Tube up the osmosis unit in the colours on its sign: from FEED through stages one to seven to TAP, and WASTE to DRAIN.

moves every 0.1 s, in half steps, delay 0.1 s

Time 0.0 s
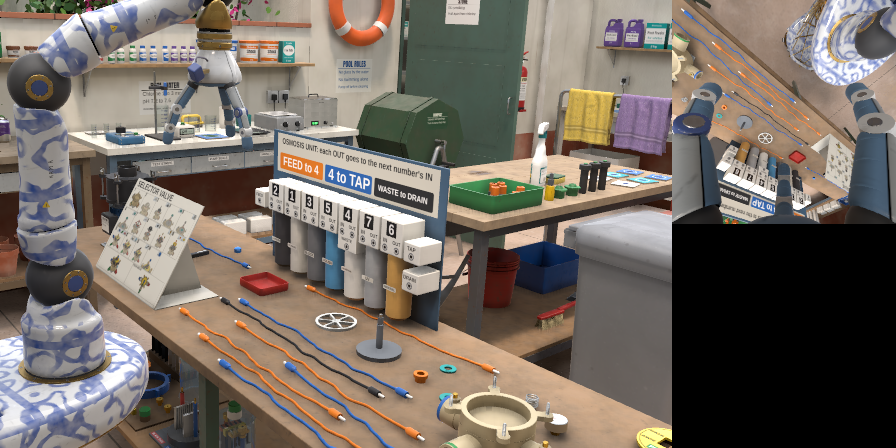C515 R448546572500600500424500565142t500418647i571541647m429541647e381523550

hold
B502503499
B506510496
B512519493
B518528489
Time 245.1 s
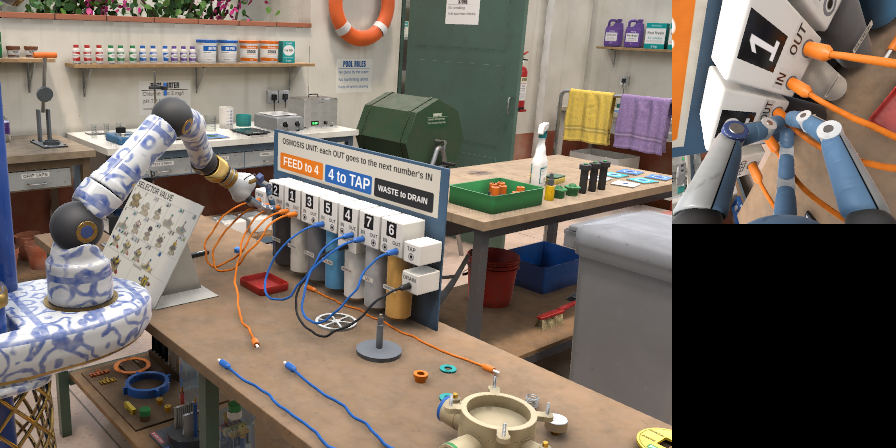C515 R453628782570558542450581470004t500493644i511503648m492508646e405552684

hold
hold
R502504494
R497506488502500496500
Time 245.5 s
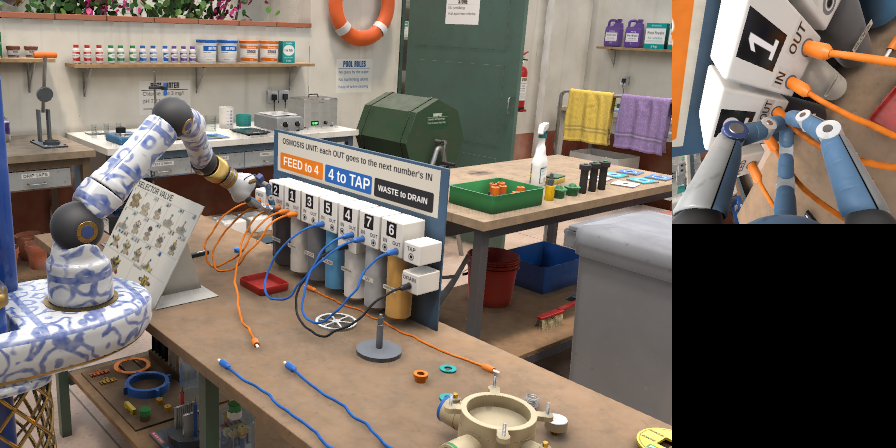C515 R453628781570558542450582470003t500493644i510502648m492507647e405552684

R493504485t500498500i493500496m505495497
R491500489t500494502i501504499m499501499
R489494489t500492502i506507500m495505499
R489486489t500493502i507507501m495506500
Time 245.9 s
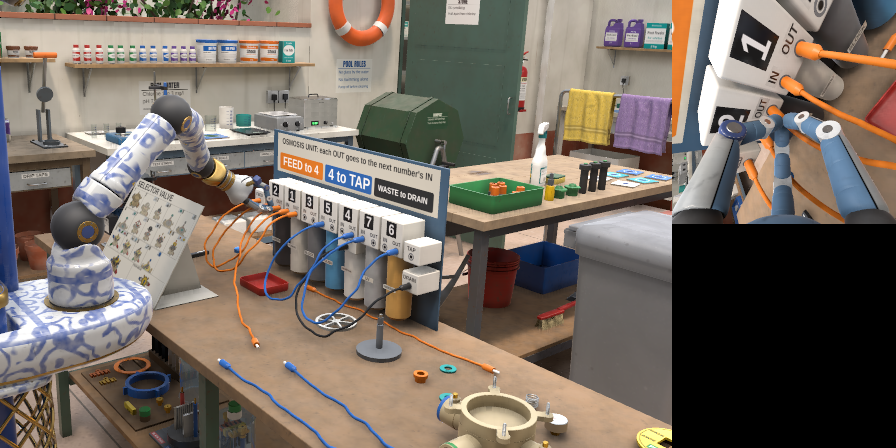C515 R451629779571556543452583471007t500487646i509505646m489505646e404550683

R487474483496502500500i506504501
R486462475492502499500
R485458453486502501500i501500500
R487458431476504502500
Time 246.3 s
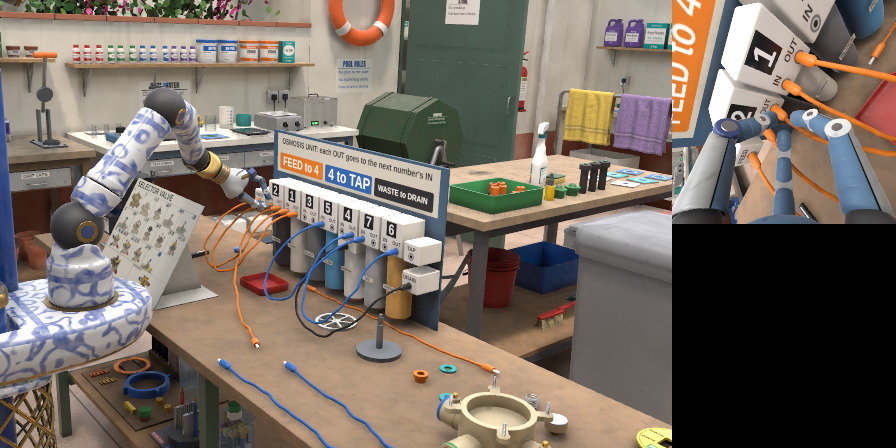C515 R449622773571558539452581467018t500483647i515508647m485509647e400544678

R493464411464506503500
R497474400456508505500
R500486394453508509500
R502492394451510510500
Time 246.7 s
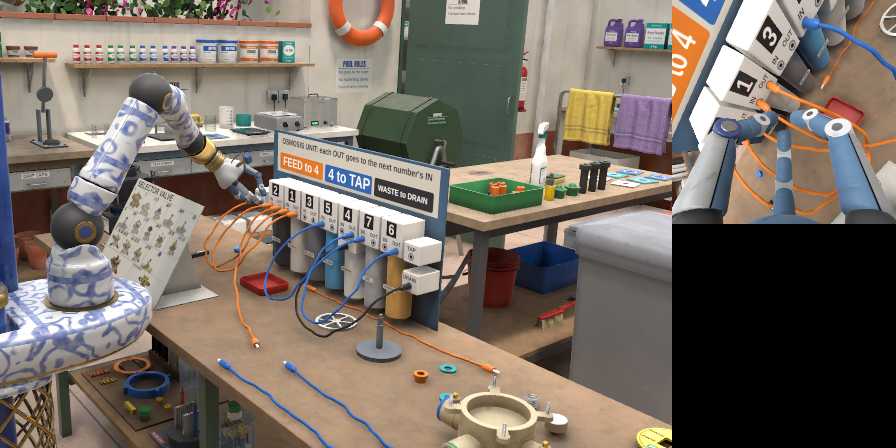C515 R447616752570569518448567448018t500483647i515508647m485509647e394537669

R504500394449510514500
R504504396447510516500
R504508396449510518500
R504512396448510520500e521506493
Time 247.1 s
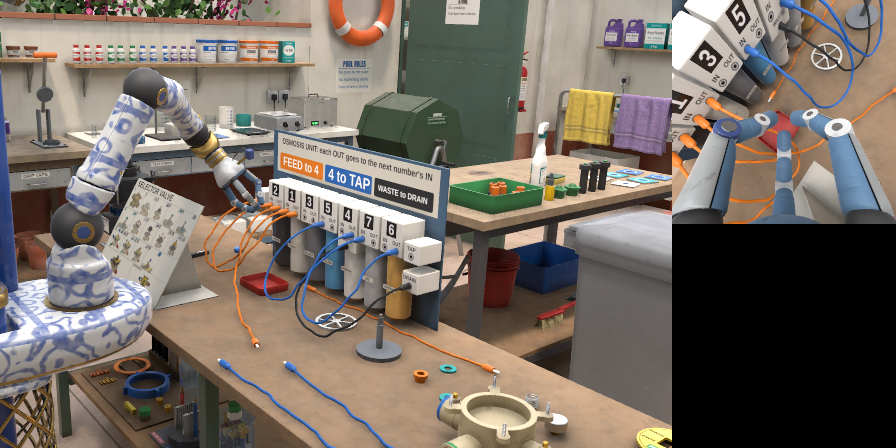C515 R448617730563577487438539432018t500483647i515508647m485509647e394535665

R504516396450512522500e526512496
R506520396450512524500
R504528398452510527500
R504536396454510527500
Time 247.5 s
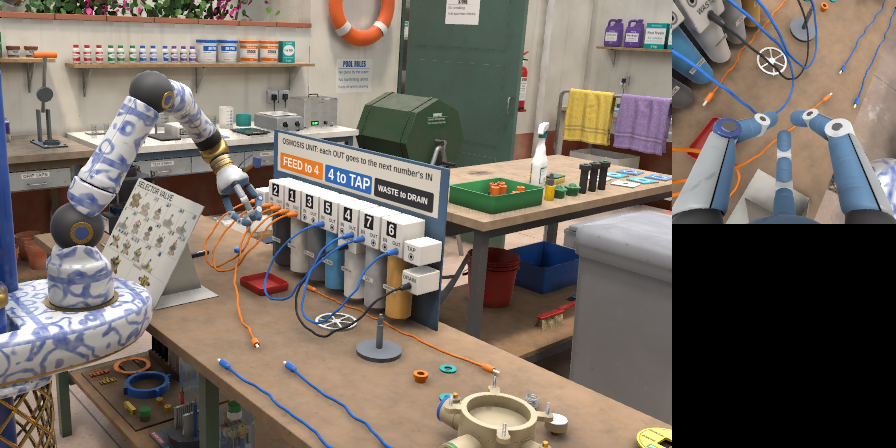C515 R448621707548576457430504429018t500483647i515508647m485509647e399537664

R504552396458510525500
R506568398462510523500
R505586408470508522500
R508598416479506518500
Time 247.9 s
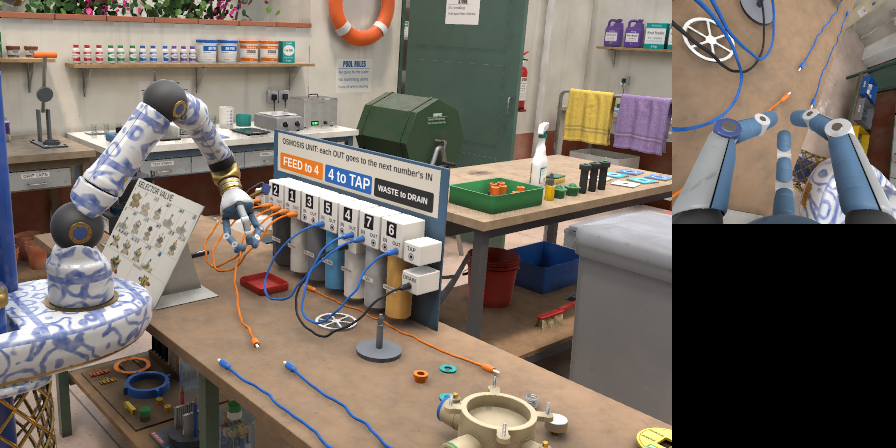C515 R449635685532568435428473436018t500483647i515508647m485509647e408543664

R509608428485504513500e562552507
R511612439489502507500
R510604451494502504500
R509588463498500502500
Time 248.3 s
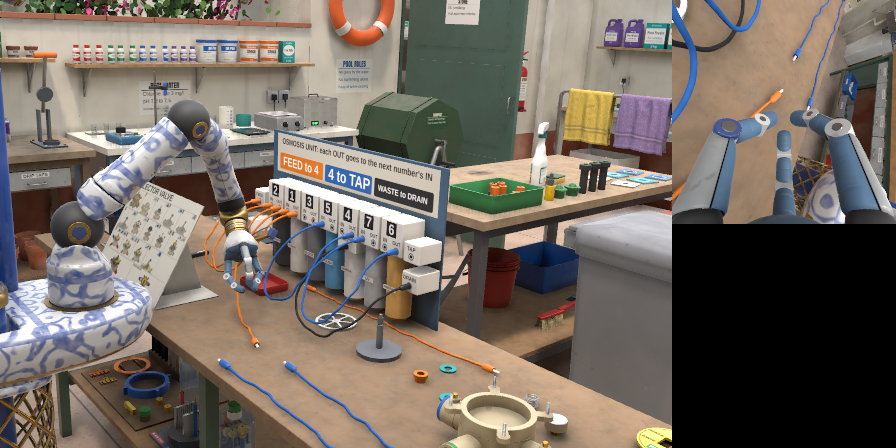C515 R451658672526564428429462441018t500483647i515508647m485509647e420555667

R506568474
R505548484
R503524492
hold
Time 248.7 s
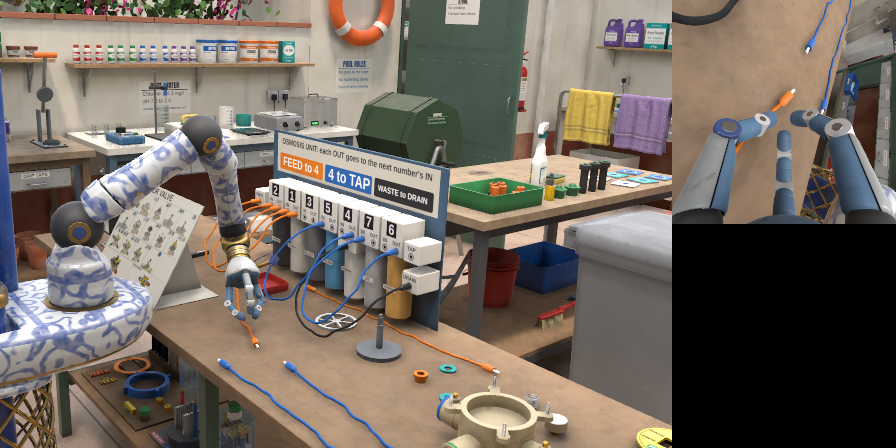C515 R452669668526564428429462441018t500483647i515508647m485509647e425561668

R500500500
hold
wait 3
R498498502
hold
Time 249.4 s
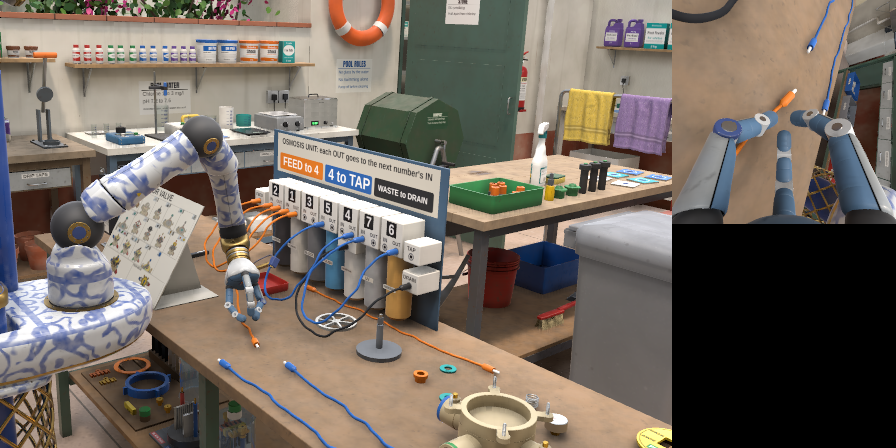C515 R452669668526564428429462441018t500483647i515508647m485509647e424561668

hold
hold
R505510486
R510520473498500502500
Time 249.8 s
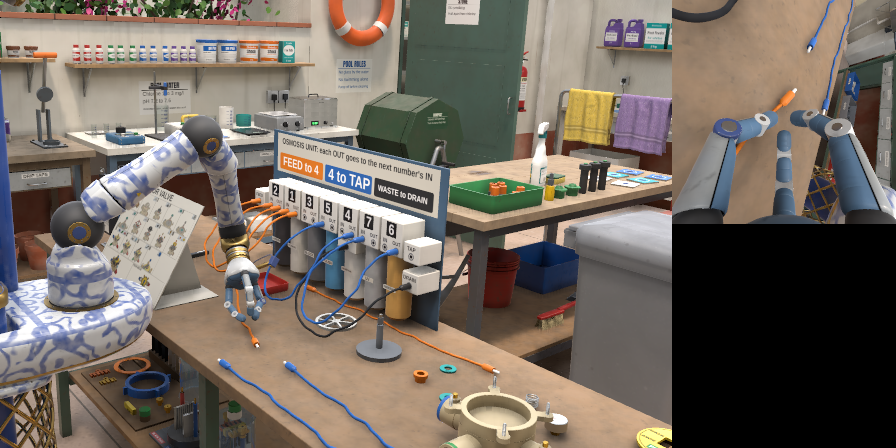C515 R452669668526564428429462441018t500483647i515508647m485509647e425561668

R513526465
R513528463
R510526469
R506524478500502500500e515518491
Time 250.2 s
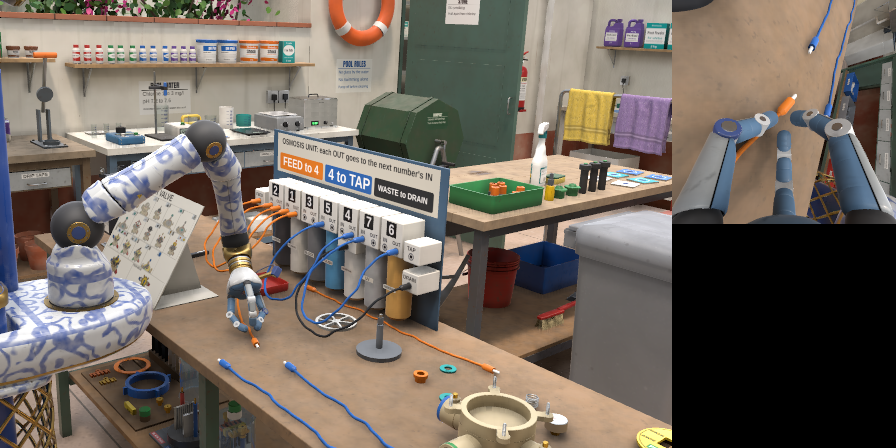C515 R454674660525564427429461441018t500483647i515508647m485509647e428564666

R503522488e514518495
R502518494500500500500t500503500i497499500m503498500
R500514496t500505500i495498500m505497500
R500514498t500504501
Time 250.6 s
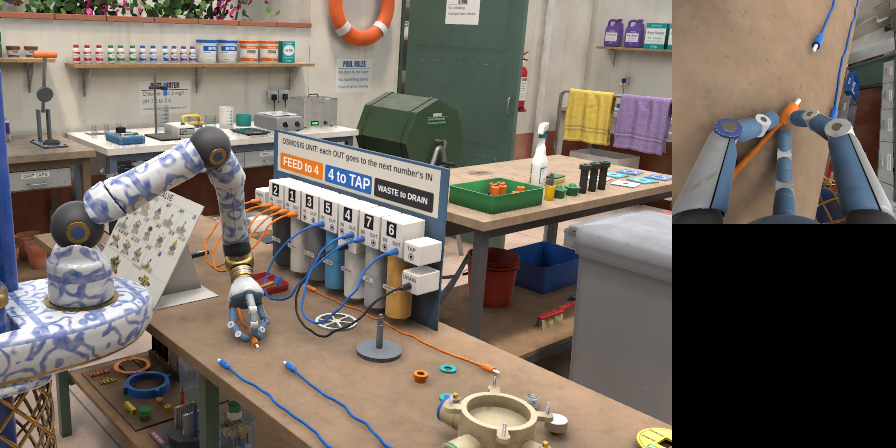C515 R455678658525563427429461442013t500487646i514508647m488509646e430567666

R500510498t500502501i495497499m503496500
Rt500502501i499499499m503495500
Rt500502501i499499499
Rt500503501m499497499
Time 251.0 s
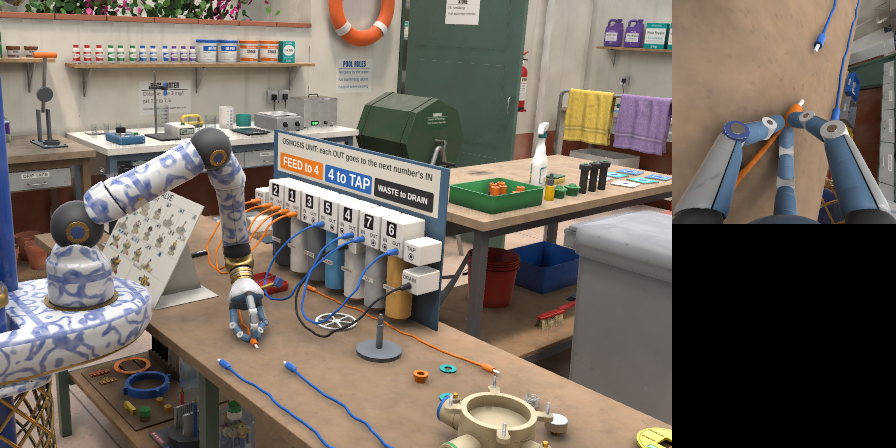C515 R455678659525563427429461442006t500493646i512507647m492509647e430567666

Rt500500499i496498499m503494498
R498506496t500503498i491495496m508491495
R498490494t500503498
R500470494
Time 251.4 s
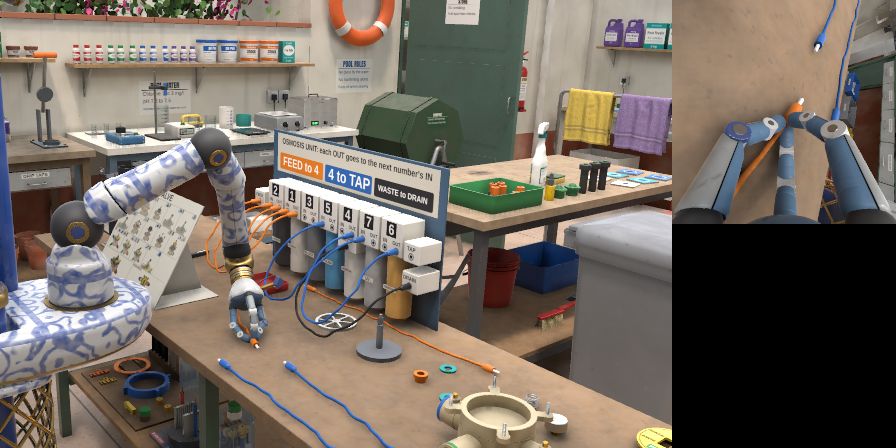C515 R455678658525563427429461442005t500493646i511506647m492508647e429566666

R503446492
R503432492t500506497i495497497m509492494
R503430492t500504498i497498498m507493495
R502434494i498499499m506494496
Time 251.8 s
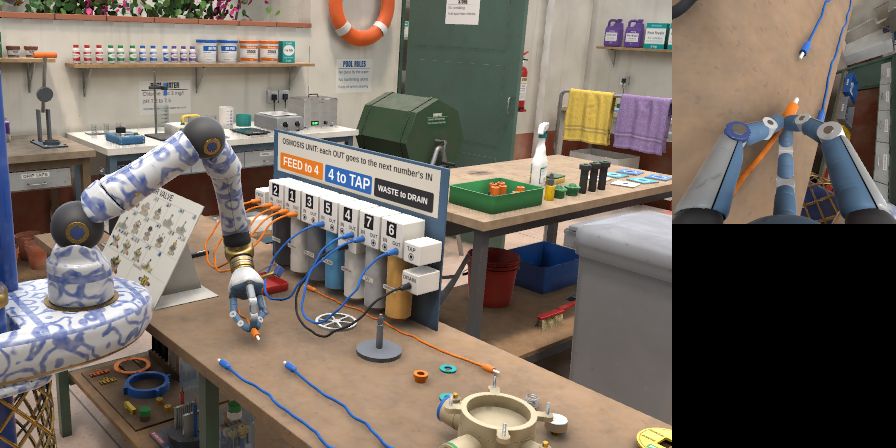C515 R456667657525564427429461441002t500492646i506504645m492508647e424556661

R500446494
R500460496
R502478498
hold
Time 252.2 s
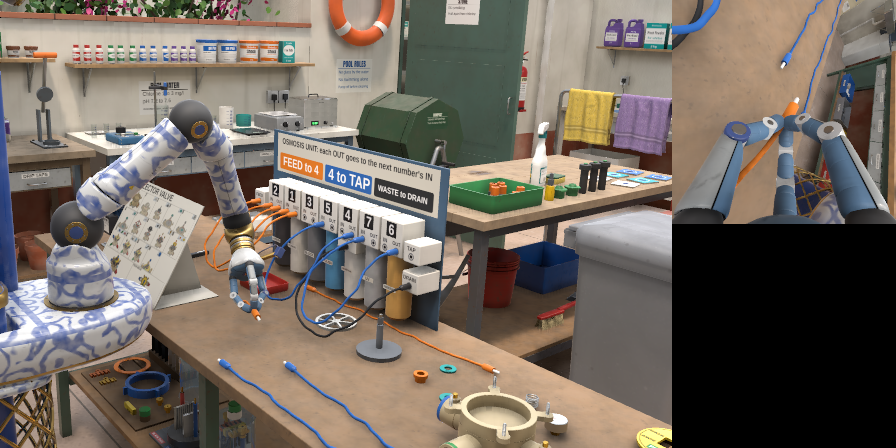C515 R456657656525564427429461441002t500492646i506504645m492508647e419550659

hold
hold
hold
R504486506500496500500
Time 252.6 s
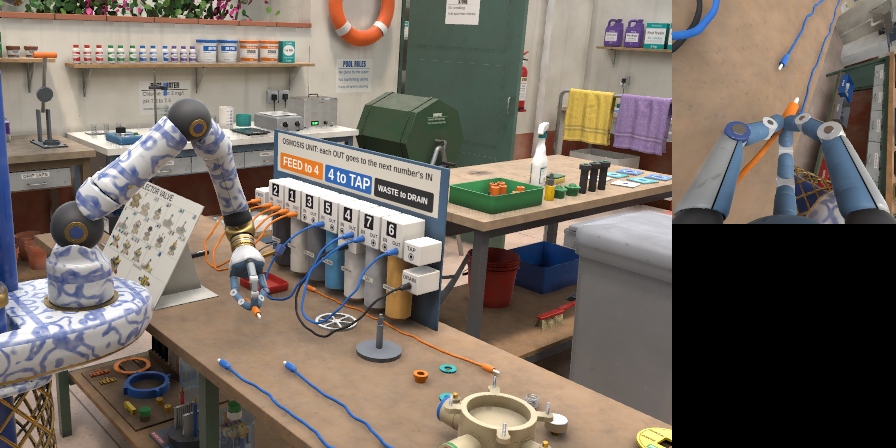C515 R456656656525564427429461441002t500492646i506504645m492508647e419550659

R507470513498490500500e486486493
R508458527498482500500
R509450539498474498500
R510442555496464498500
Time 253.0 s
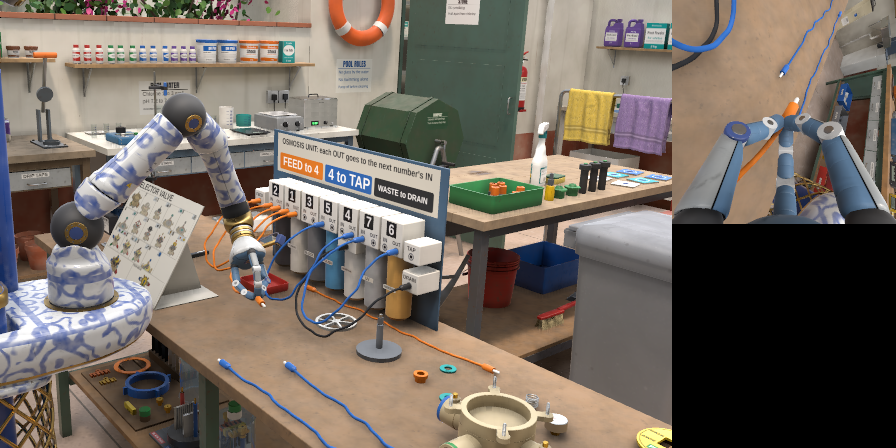C515 R458648661534563430437461433002t500492646i506504645m492508647e415546658

R509438565496458498500
R509438575496452498500
R504440577496448496500
R500448580496444496500
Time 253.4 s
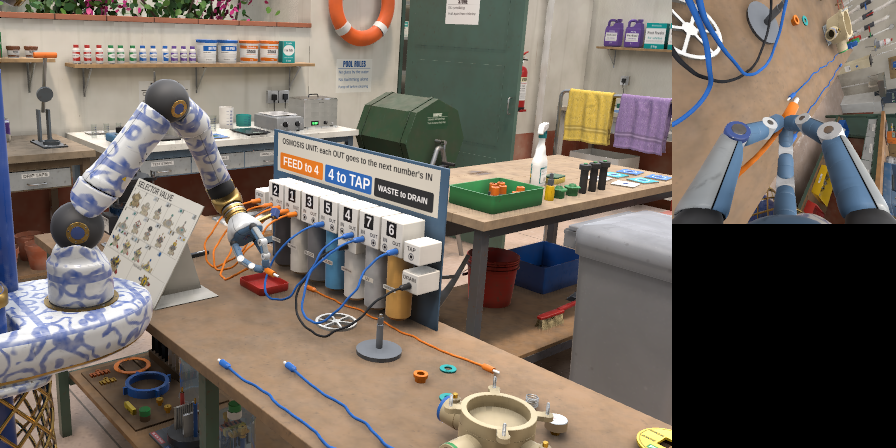C515 R460635677557560444462460417002t500492646i506504645m492508647e405538659

R498454582498444496500
R498462584498444496500
R498468584498444496500t500505498i497498498m508493495
R496474586498444498500t500506497i496497497m509492494e475486488
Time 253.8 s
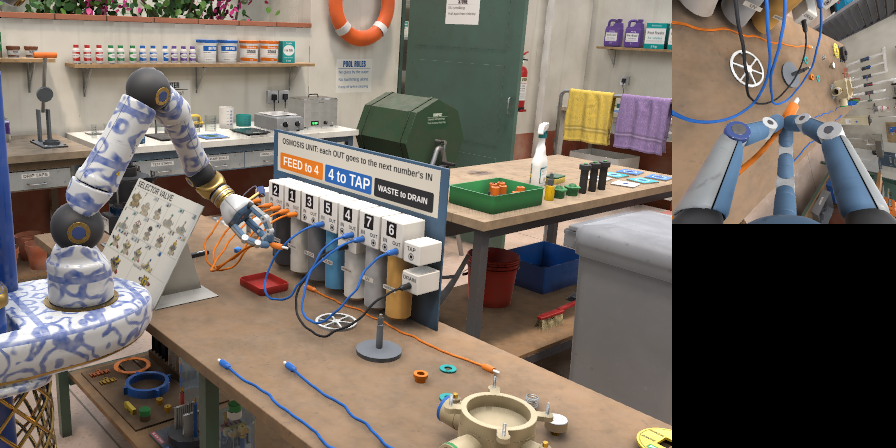C515 R460627695577557471497459409002t500492646i506504645m492508647e396533658

R496478588500444498500t500507497i494497497m510491494e481488487
R495484590502446496500t500507496i493496496m511491493
R497488592502444496500t500508496m512490492
R497494594500444498500i493496496
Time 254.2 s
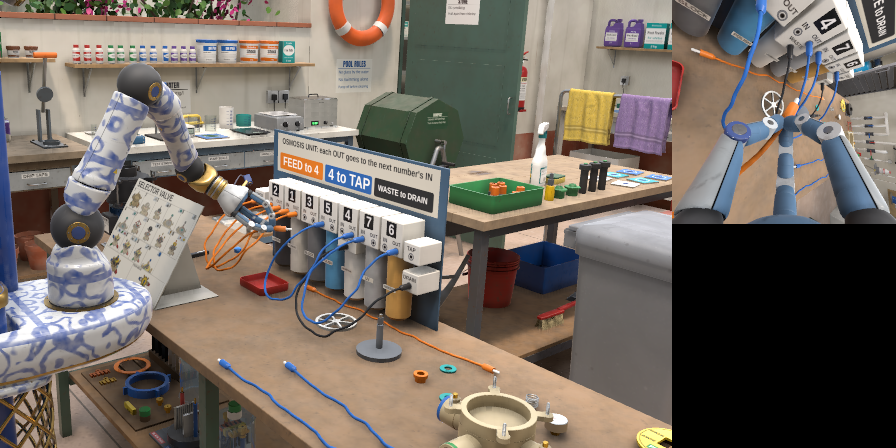C515 R460623716583555504532458415001t500492646i505504644m492508647e393532656

R501500594500446498500
R507508597502450498500
R511514595502454498500
R516520583502462500500
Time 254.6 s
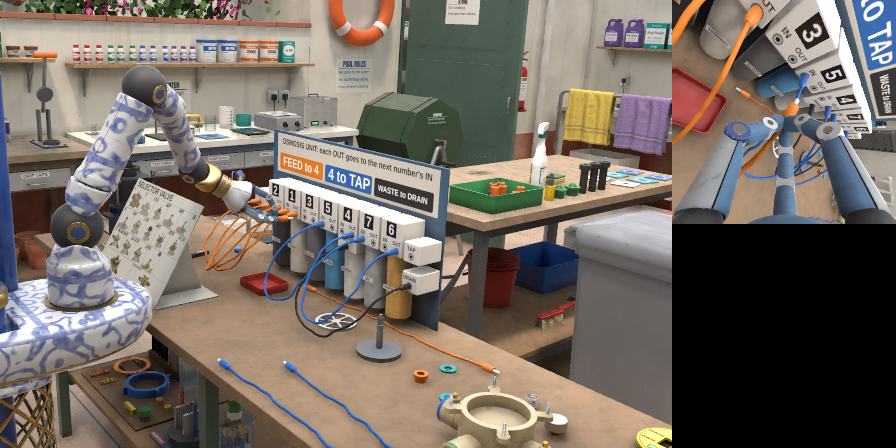C515 R460624737577554533559457432001t500492646i505503644m492507647e398534658

R519522570502470500500e553532512
R522522552502482500500
R522520534504490500500
R513514517
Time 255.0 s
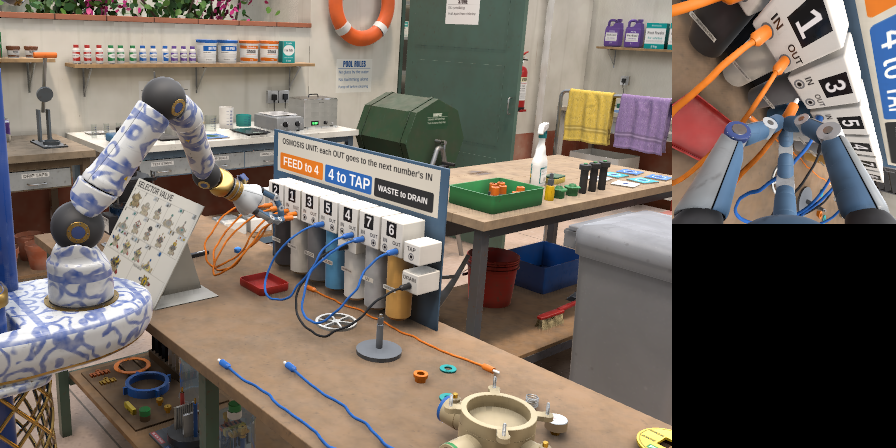C515 R464628749571554545569458441001t500492646i505503644m492507647e407540661

Rt500507496i495497497m510491493
Rt500504498i498499499m507493495
Ri499499500m506494496
hold
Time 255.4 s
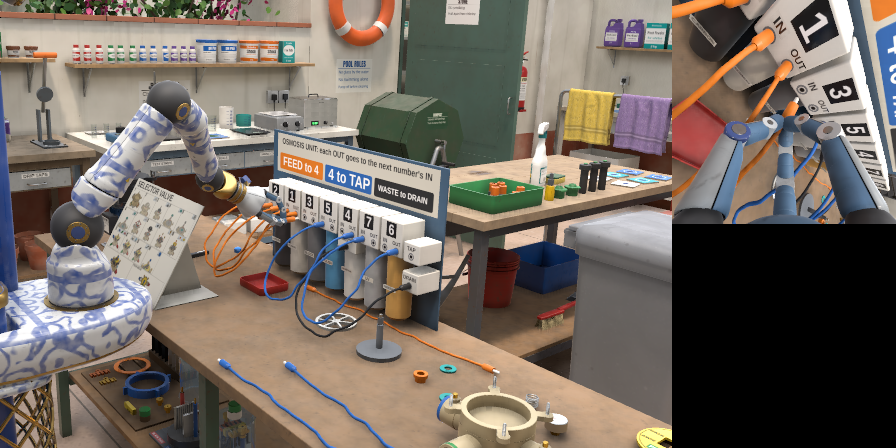C515 R464629750571553546569458441002t500492646i506504645m492507648e408541661

Rt500504498
hold
hold
hold
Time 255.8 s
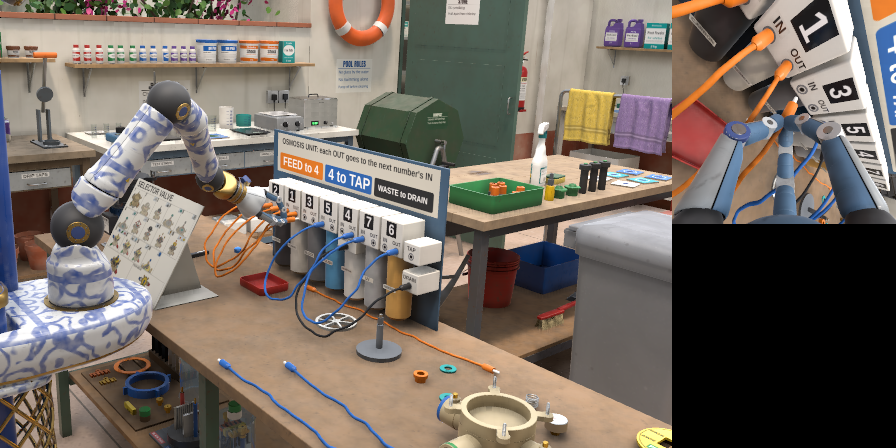C515 R464629750571553546569458441002t500492646i506504645m492507648e408541661

hold
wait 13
R510500505500502498500
R517500511500504496500
R515500513
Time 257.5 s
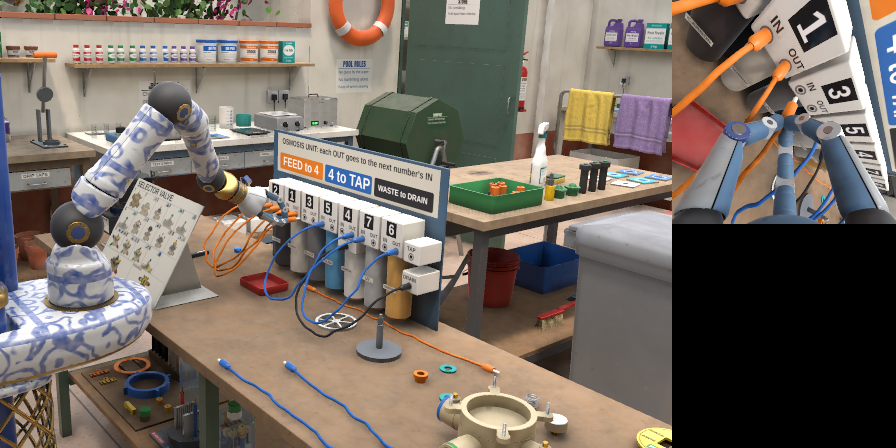C515 R466629751573552545568457440002t500492646i506504645m492507648e409542662

R511498511
R512498507
R512500507
R509498509
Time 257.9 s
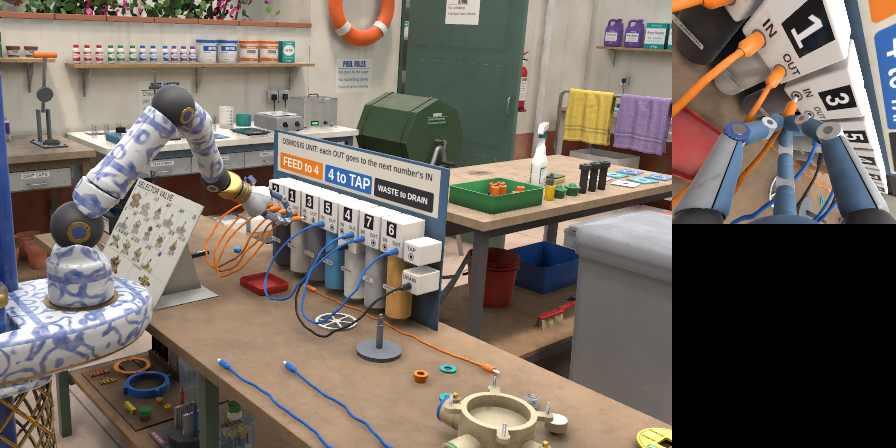C515 R469629753573552544567457440002t500492646i506504645m492507648e410544664

R509498509
R511498509
R513498509t500505498
R515500511t500506497i497498498m508493495
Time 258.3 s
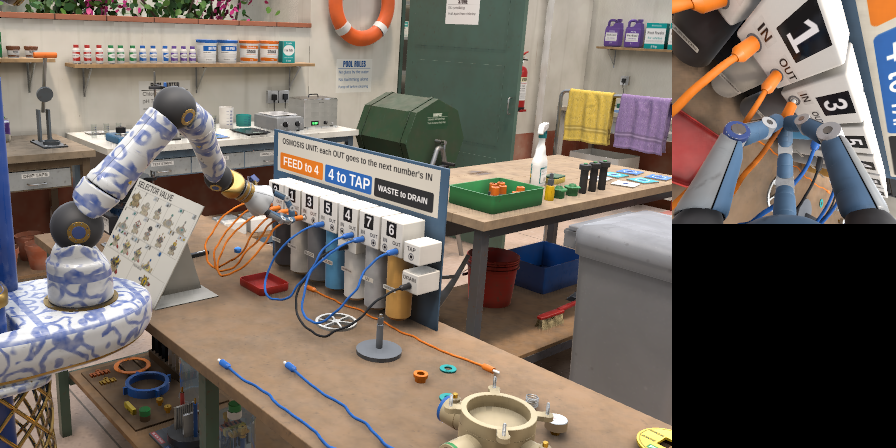C515 R470629754573552544567457440002t500491647i506504645m491506647e411545664

R519500511
R519498511
R521500514
R525502516
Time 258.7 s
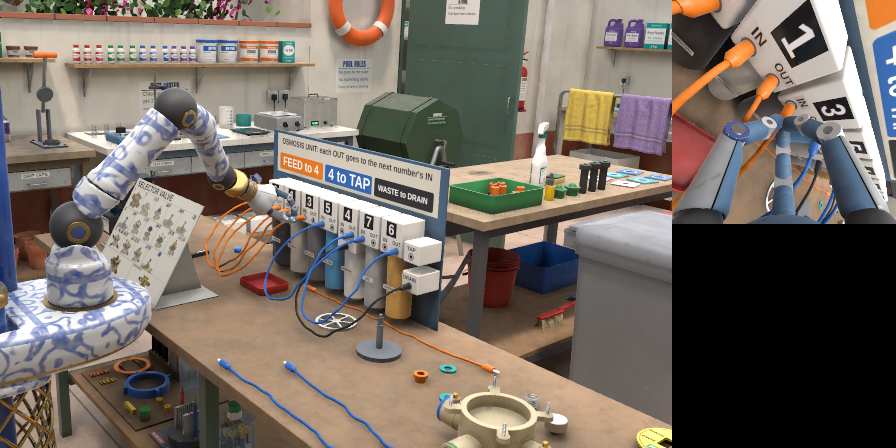C515 R472629755573553544568457440002t500491646i505503644m489504647e411546665

R525500516502500498500
R523500514
hold
R519504509
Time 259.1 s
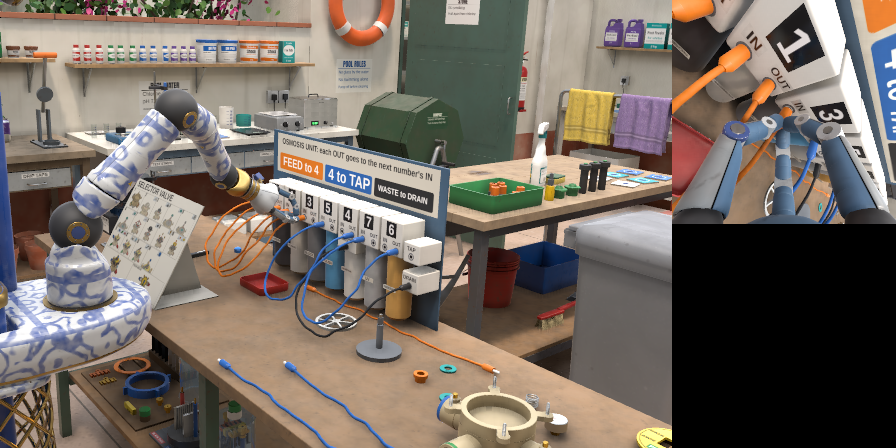C515 R474628757573552545568457440003t500491646i505504644m488506648e412546666

hold
hold
R504504500
R494506494
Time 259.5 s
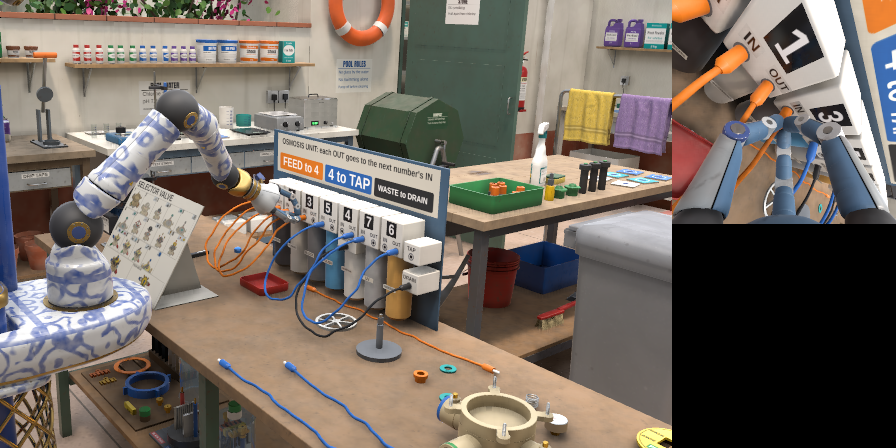C515 R474628757573552545568457440003t500491646i505504644m489507648e412546666

R489506489t500502499i501500500m507496496
R485502489t500496500i506503502m499499498
R487494489t500491501i509504502m493502500
R487486489t500491501i508504502m492503501
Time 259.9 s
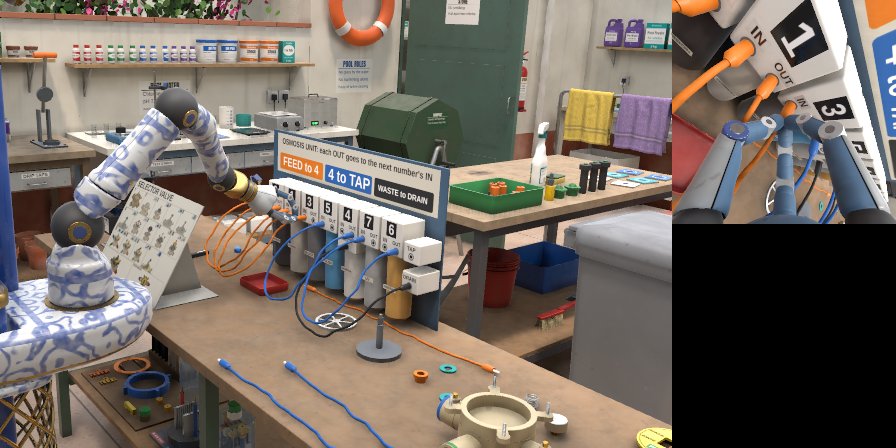C515 R471628754573552545567457440007t500488646i510506646m491506646e411544665

R487476489t500495500
R481468487
R473454480498500502500
R466444473e448460468
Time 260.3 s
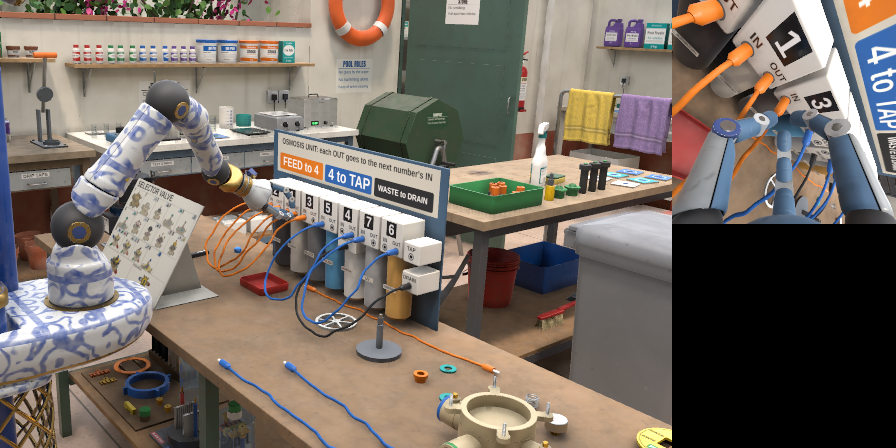C515 R467622751573552545568457440018t500483646i515508647m485509647e404539661

R466440473
R470442476
R481450485
R491462491502500498500
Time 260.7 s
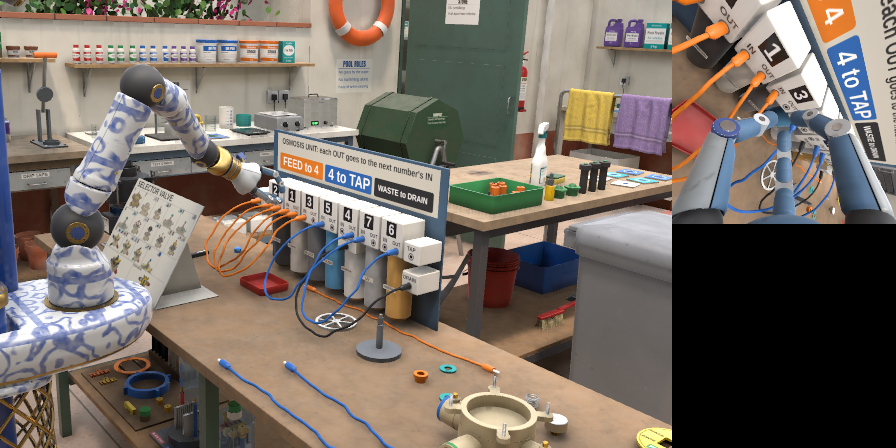C515 R461610746573552545568457440019t500483646i515508647m485509647e392531655

R496480498
hold
hold
hold
hold
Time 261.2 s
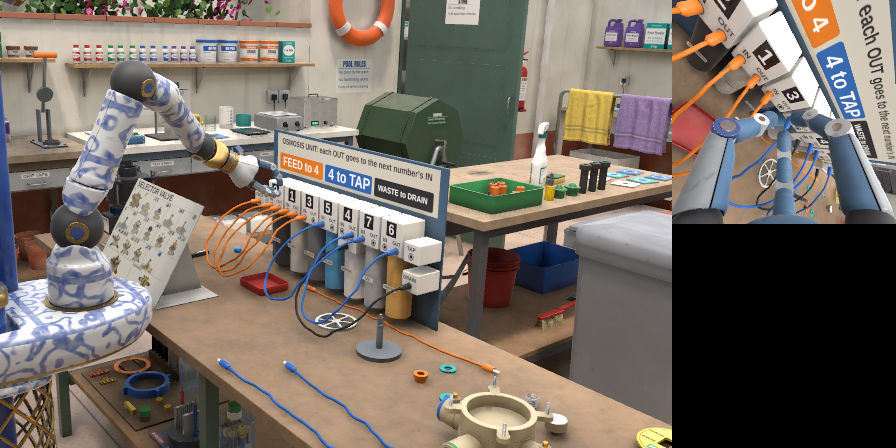C515 R460607746573551545567457440019t500483646i515508647m485509647e390530654

B500496500
B500489500
B500480500
B500472500
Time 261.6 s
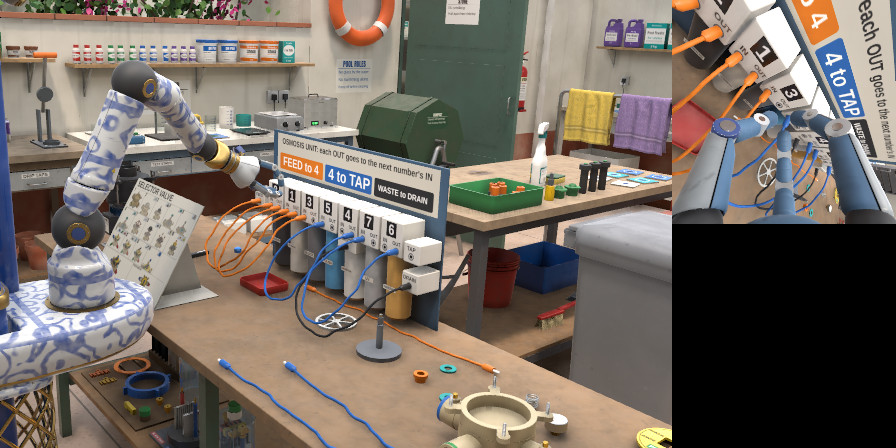C515 R463607743573551545567457440019t500483646i515508647m485509647e393530651

B500465500
B500459500
B500453500
B500448500
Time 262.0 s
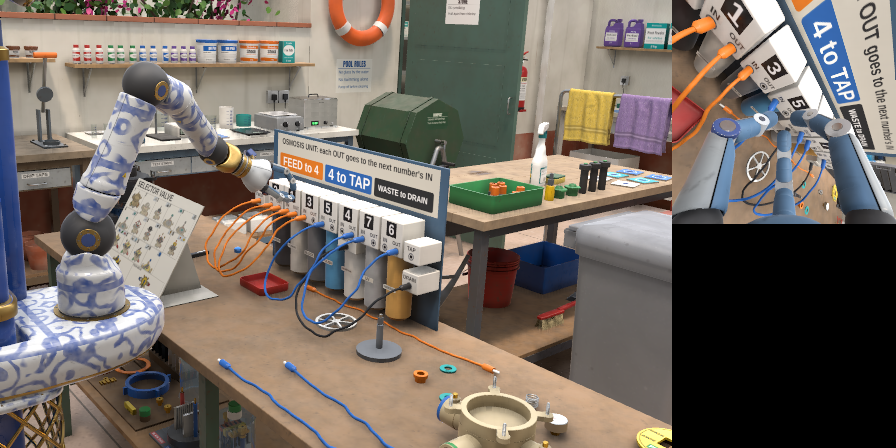C515 R473607730573551545567457440019t500483646i515508647m485509647e404530637

B500444500
B500441500
B500439501
B500438501
